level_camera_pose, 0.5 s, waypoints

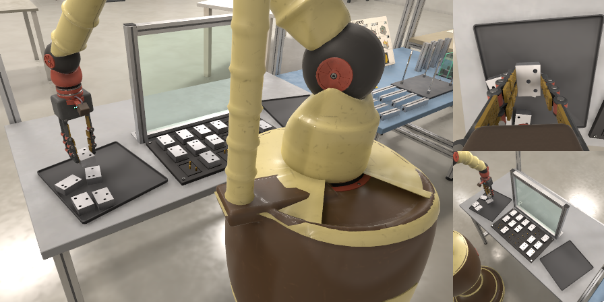R -400 560 860, -1 100 0, 72 0 69, 41. Base. Camera 648, 2 54 84, 100 -4 0
R400640465499600500572500569041 B500500500

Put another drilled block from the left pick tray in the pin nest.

R450640470501600499580500560031
